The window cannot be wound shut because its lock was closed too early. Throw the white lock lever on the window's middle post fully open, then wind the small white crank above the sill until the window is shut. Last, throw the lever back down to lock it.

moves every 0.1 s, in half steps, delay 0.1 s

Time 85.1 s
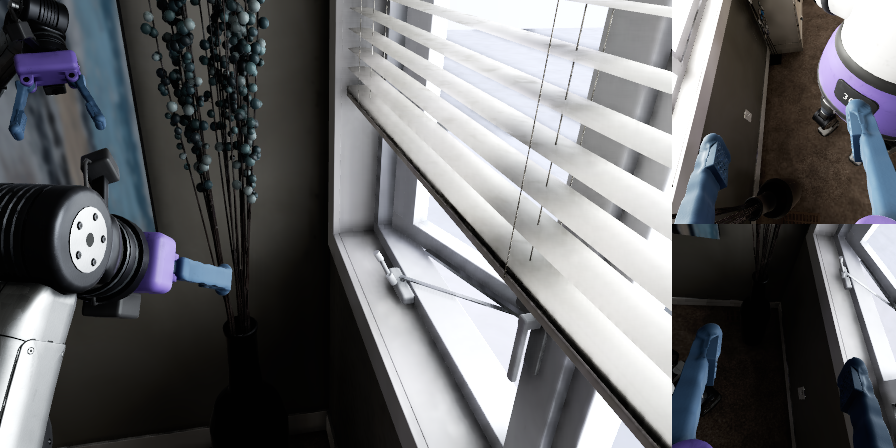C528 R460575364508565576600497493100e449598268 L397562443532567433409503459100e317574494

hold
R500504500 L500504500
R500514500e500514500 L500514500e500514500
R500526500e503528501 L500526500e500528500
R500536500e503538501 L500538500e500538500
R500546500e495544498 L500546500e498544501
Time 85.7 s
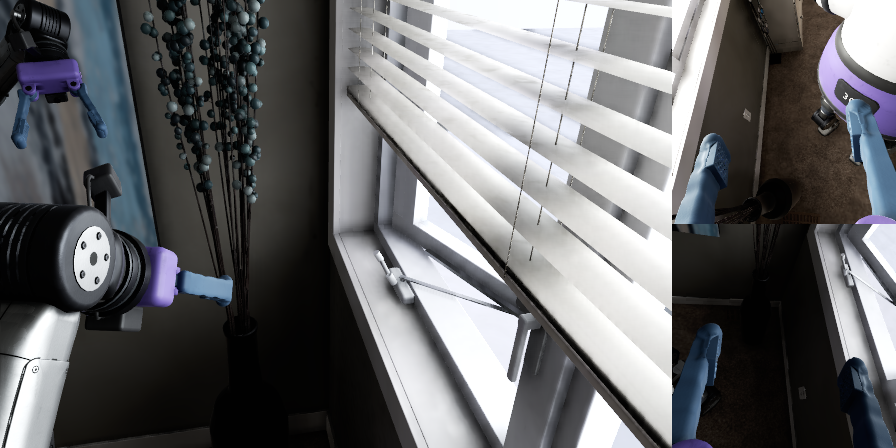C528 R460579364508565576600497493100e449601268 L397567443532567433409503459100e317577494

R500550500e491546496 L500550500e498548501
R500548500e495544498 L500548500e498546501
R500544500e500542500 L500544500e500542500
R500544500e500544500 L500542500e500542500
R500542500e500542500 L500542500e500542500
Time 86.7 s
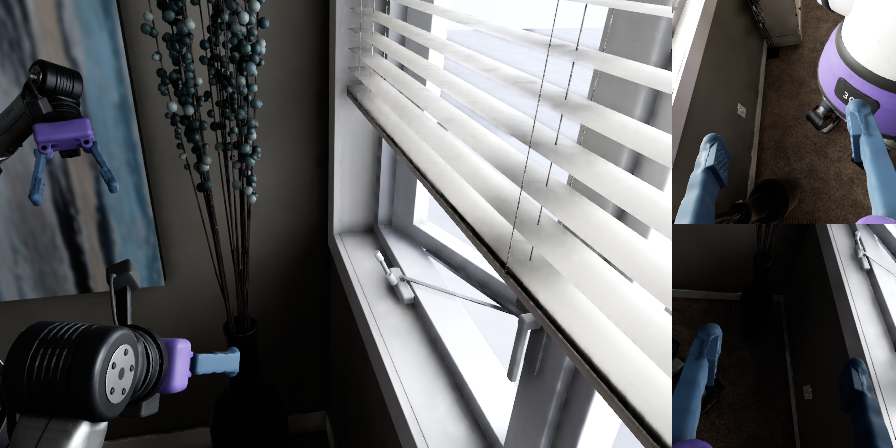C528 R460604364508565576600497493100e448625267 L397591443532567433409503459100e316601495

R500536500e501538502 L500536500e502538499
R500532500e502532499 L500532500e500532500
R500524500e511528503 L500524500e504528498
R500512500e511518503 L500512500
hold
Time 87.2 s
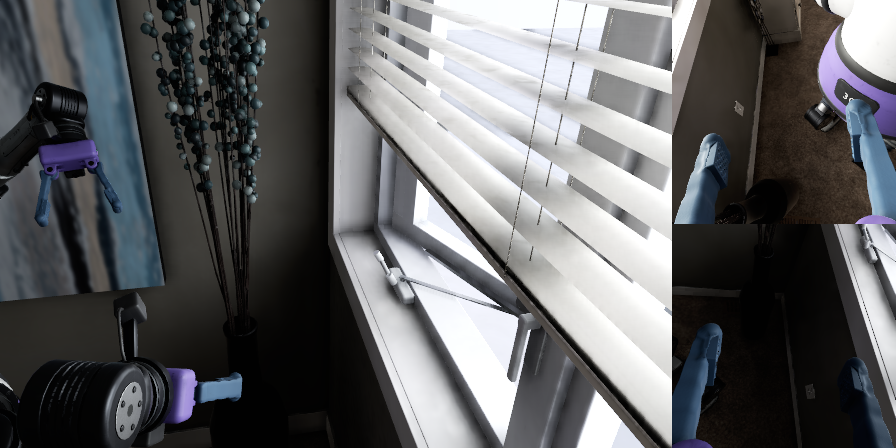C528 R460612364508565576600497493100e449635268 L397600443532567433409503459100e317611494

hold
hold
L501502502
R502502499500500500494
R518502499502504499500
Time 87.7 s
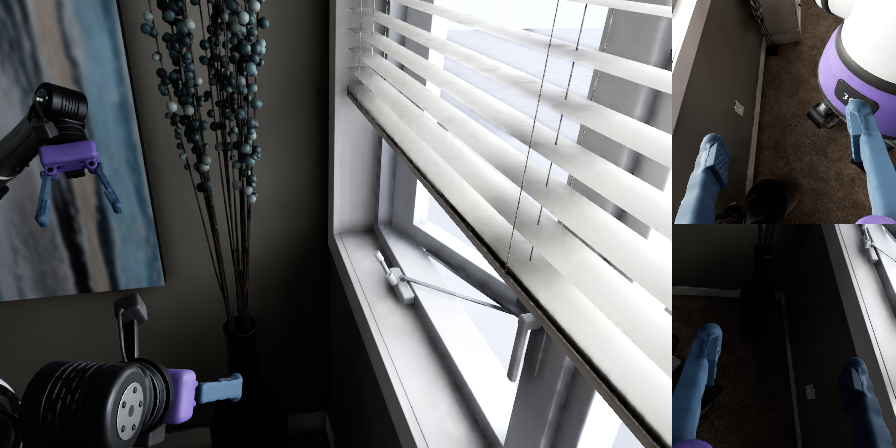C528 R460612364508565576600497493100e449635268 L397600444532567433409503459100e317611494

R541502500505512497484
R567500502511520494500
R585498501516526491487
R598498501519534489500
R608498502524540489489e478512494
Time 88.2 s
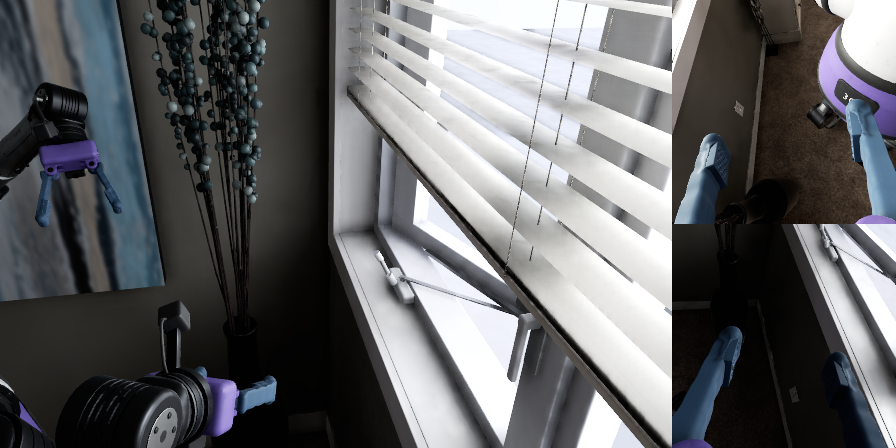C528 R477612364523557579597494476072e446637267 L397600443532567433409503459100e317611494

R612496505527542487500e485508497
R613496506526546486488e491498496
R612496505524548485500e501486497
R609496506524550485492e518482504
R606496506522550486500e536478512
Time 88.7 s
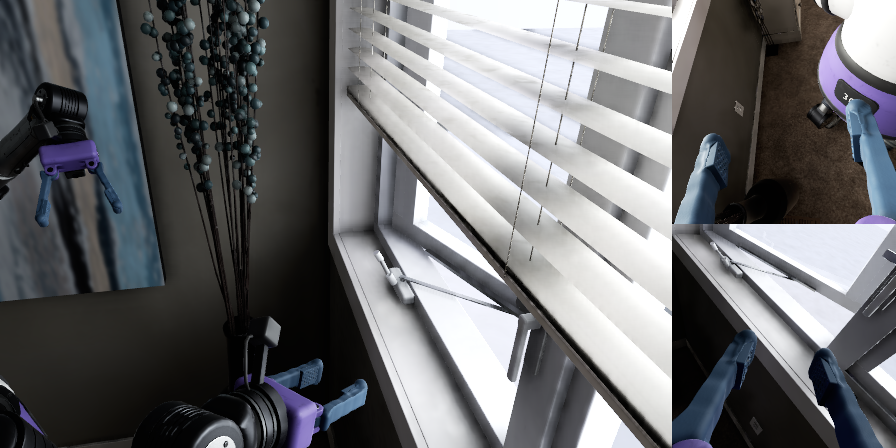C528 R508612365561535572578493437044e443636266 L397600443532567433409503459100e317611494

R604496507518550488500e559478525
R595496507513550491500e577482535
R582496508511546494500e579486541
R565496506509536495500
R548494503507528496500
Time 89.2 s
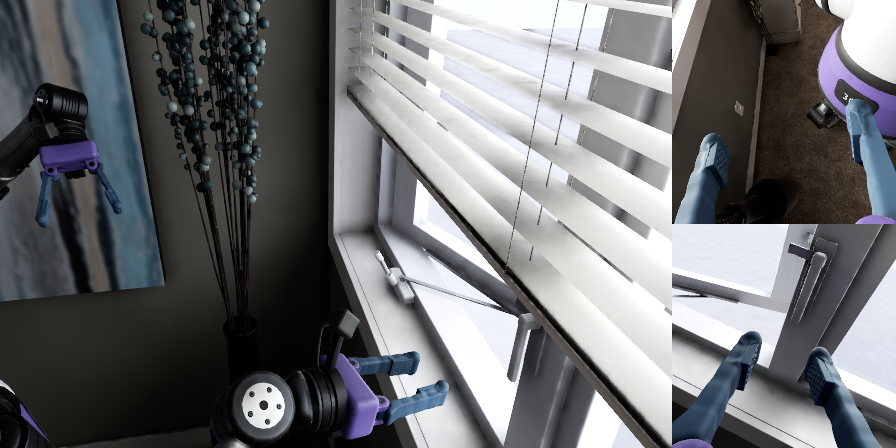C528 R533611367588521542544498410040e459631273 L397600444532567433409503459100e317612494

R528496501504518500500
hold
hold
R524506510
R553510521500500500497
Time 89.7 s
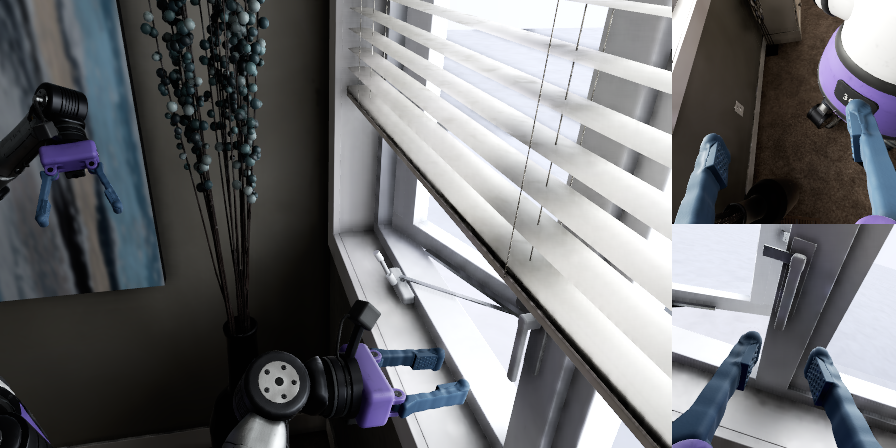C528 R538610368592519533534500406040e466629278 L397600443532567433409503459100e317612494

R571516529
R575516529500500500493
R569514526
R558510523499500498497
R543508515
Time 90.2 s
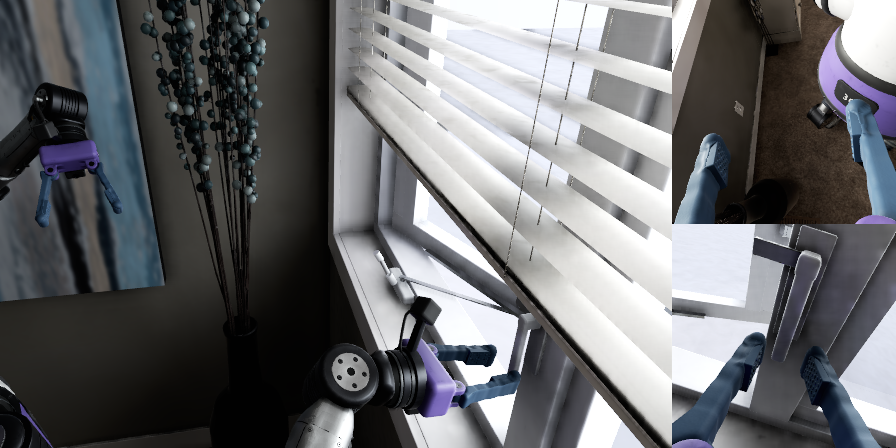C528 R557614375592520533534500406030e475626285 L397600443532567433409503459100e317612494

R528506510
R514502504
hold
R500500500
R500500500500500500478
hold
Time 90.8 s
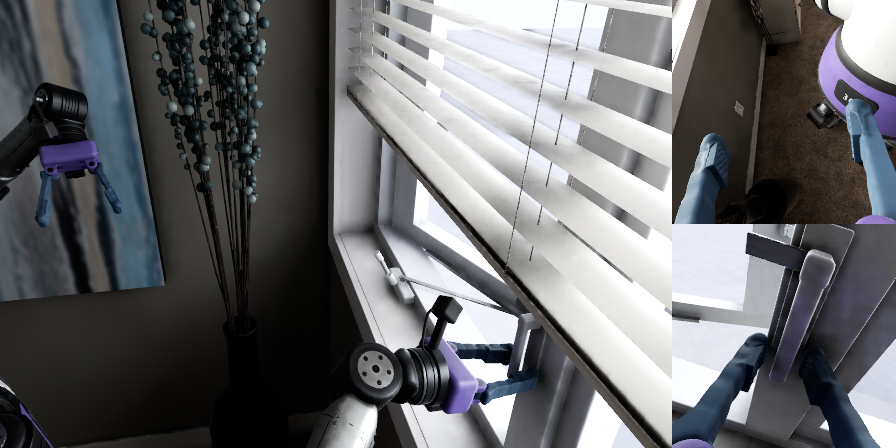C528 R563615377592519533534500406030e478625289 L397600444532567433409503459100e317612494

hold
hold
hold
hold
R502498487485500497500
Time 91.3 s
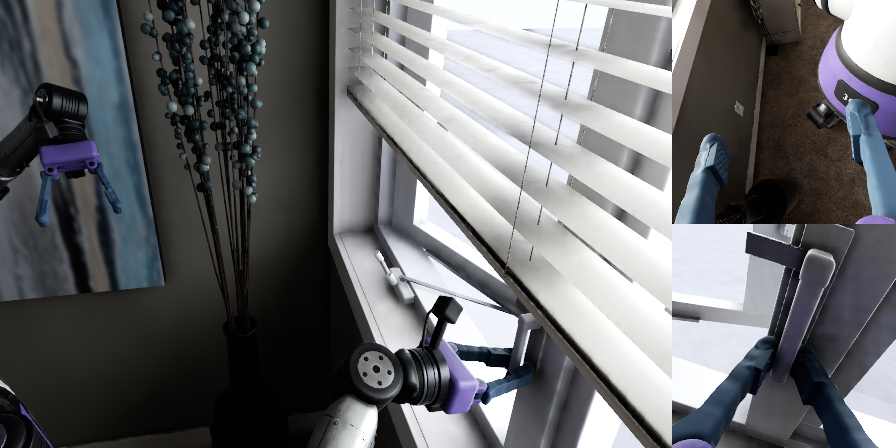C528 R563615377592519533534500406013e478625289 L397600443532567433409503459100e317612494

R503496473467500493500
R508492457453502489500
R511484449445502487500
R511476446442502486500
R510468447442502486500
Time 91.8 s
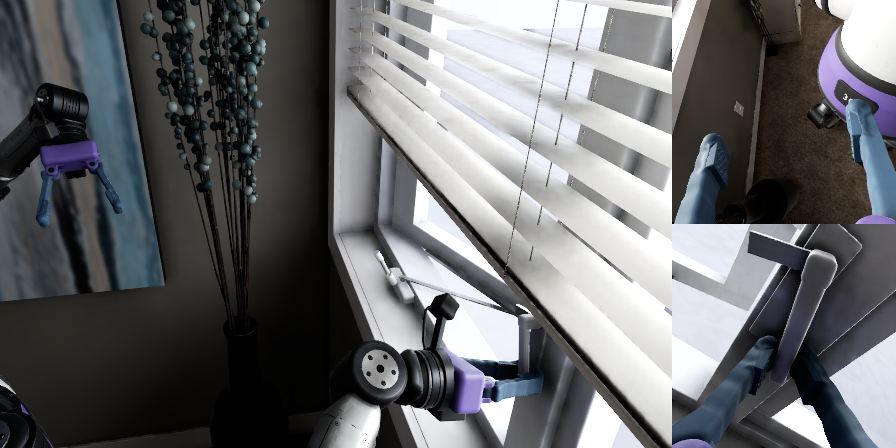C528 R564614370594523526534462414013e477624288 L397600444532567433409502459100e317612494

R509462454444504485500
R507456459444504485500
R507454467444504485500
R505450472446502484500
R503448480447502483500
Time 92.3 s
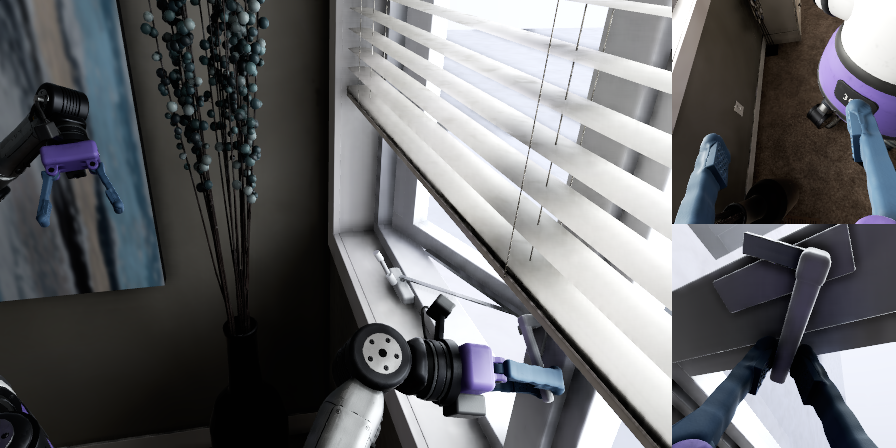C528 R566607362596524513527419449013e477622288 L397600444532567433409502459100e317612494

R503448485447502483500
R501448493450502484500
R498444496453500485500
R498448501463500486500
R497458504473500488500
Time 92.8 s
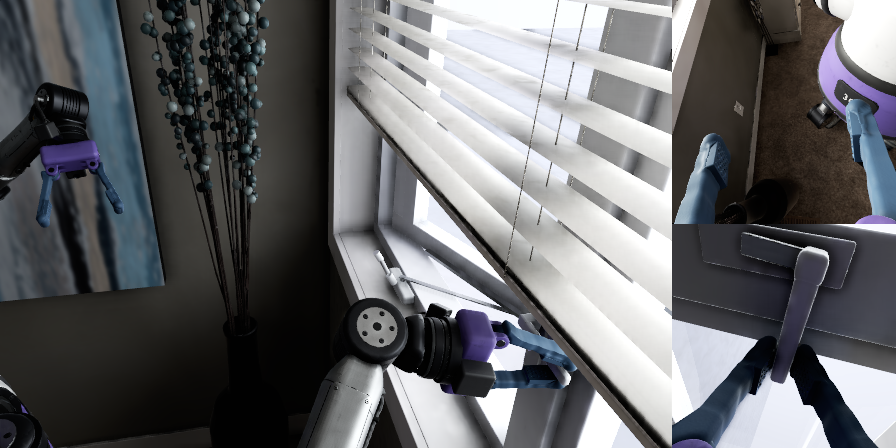C528 R566598359598518502518402496013e480621292 L397600443532567433409502459100e317612494

R497466506488500491500
hold
hold
R497486504501496490523
R496498502502496492500
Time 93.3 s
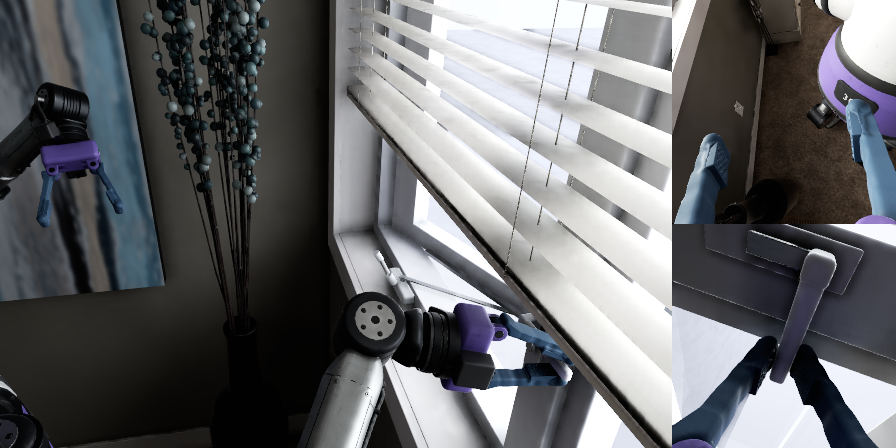C528 R566598359599517500517401504013e481621293 L397600443532567433409502459100e317612494

R494500501
R488508500
R470502499
R444494499502500499500e491508489 Le498500501
R427494513506500503500
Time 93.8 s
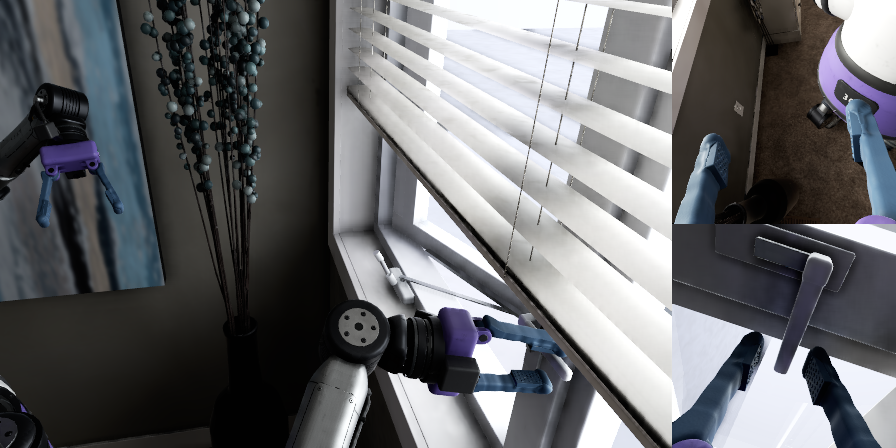C528 R561597359599514502514401503036e479621290 L397600443532567433409502459100e317612494

R423502531509498509495
R430516555513498511500
R439524577517498514491
R450530591517496514500
R457532597517496514493
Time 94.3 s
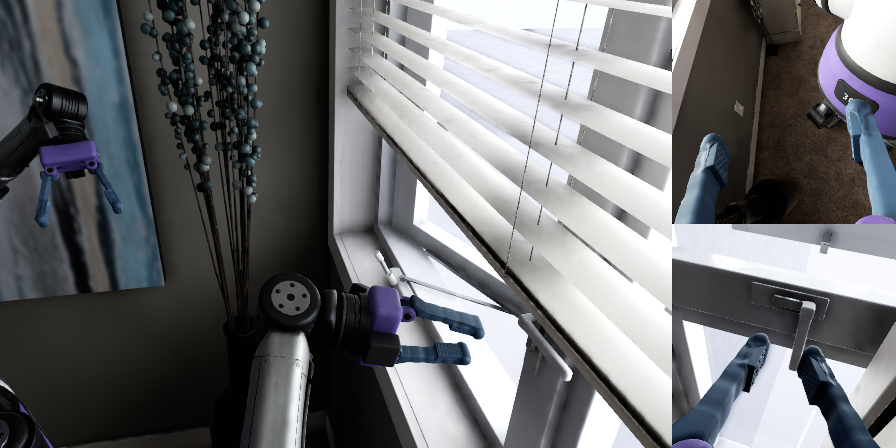C528 R542600373597522506522403492027e482621295 L397600443532567433409503459100e317612494

R462532596518496515500
R463532595518496515494
R464532597518496515500e530488575
R465532599520496516494e526488577
R467530598520496516500
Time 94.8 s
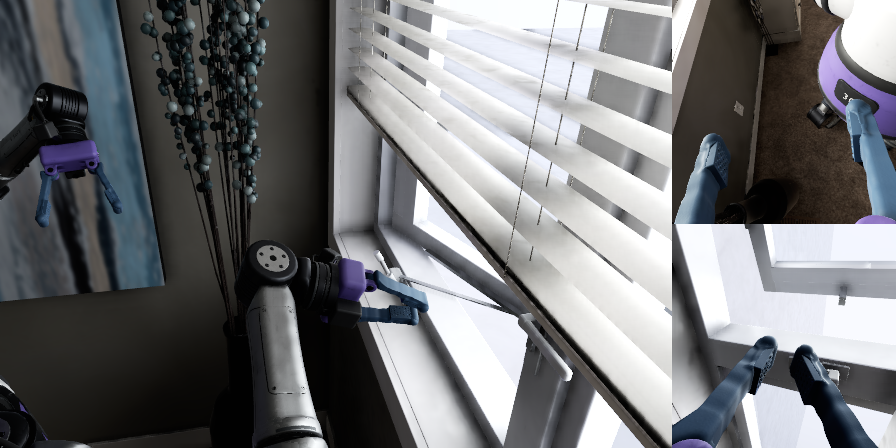C528 R532609399593533514536410477010e493619315 L397600443532567433409503459100e317611494

R470532599520494516494
R473532600520494516500
R473532600520494516500
R473532600520494516500
R475534600520494516500
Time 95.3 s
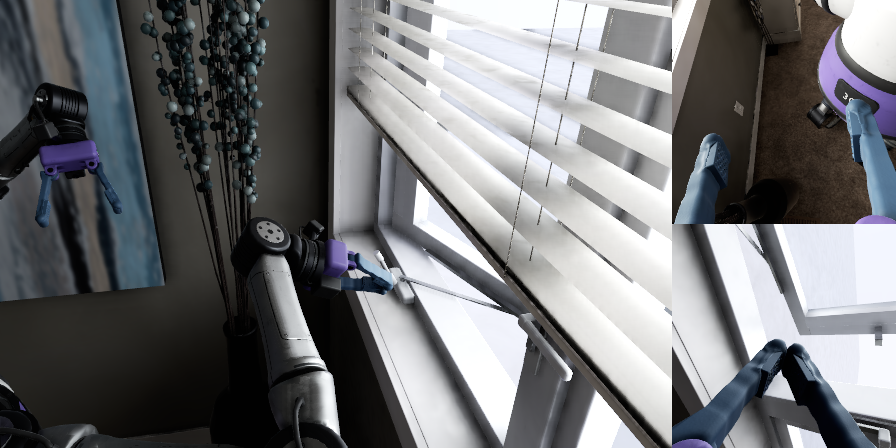C528 R524618427586544525550422462000e497619338 L397600443532567433409503459100e317611494

R477534599519496514500
R480534600519496514500
R480536600519494514500
R482538599521494513500
R483536598521494513500
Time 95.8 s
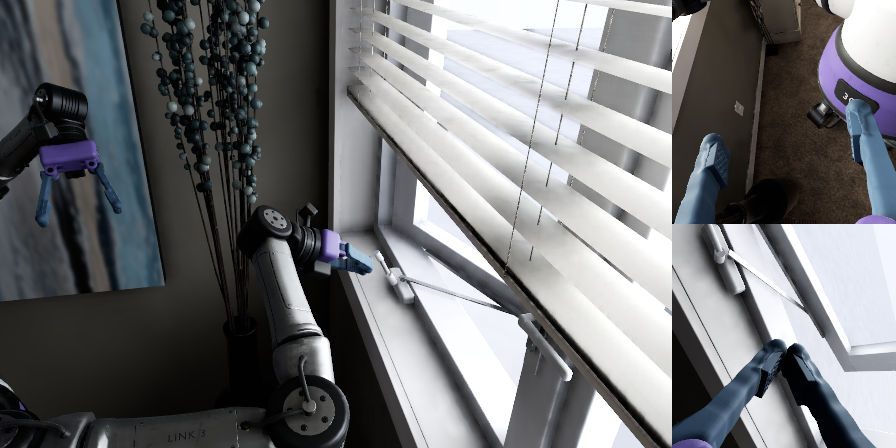C528 R517628455578550537562439451000e495623359 L397600443532567433409503459100e317611494

R482536596519494514500
R485532588517496514500
R487530576516496512500e481512545
R490522560514496508500
R494514542509496504500
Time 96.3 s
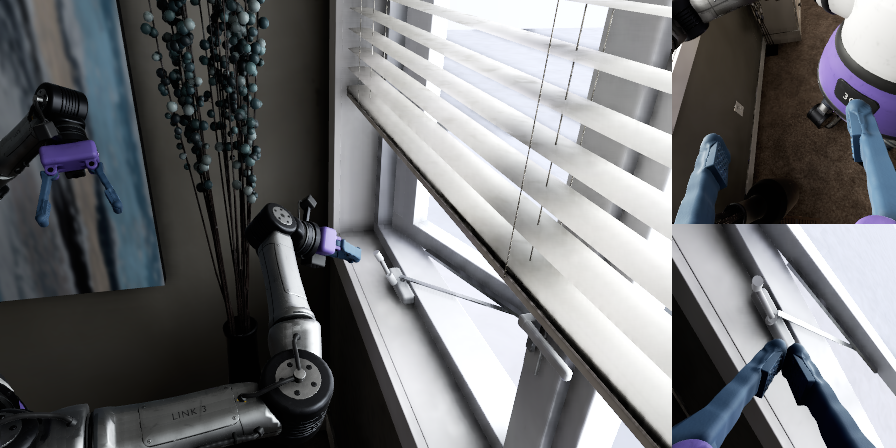C528 R513637479570553548571456445000e490628375 L397600444532567433409503459100e317611494

R498508522505498502500
hold
hold
hold
R500500500
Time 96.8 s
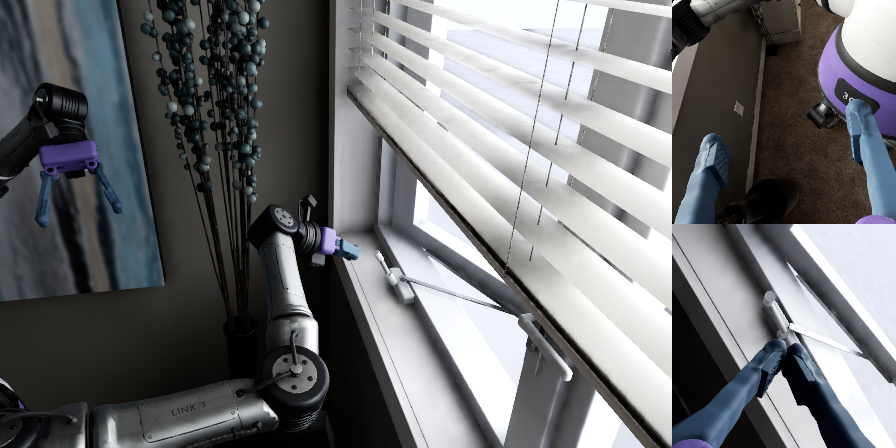C528 R513639483569552551572459444000e488630378 L397600444532567433409503459100e317611494

hold
R499508510497500504500
R498522526494500506500
R501538543491500509500
R502550554489502513500
R511554553489502513500
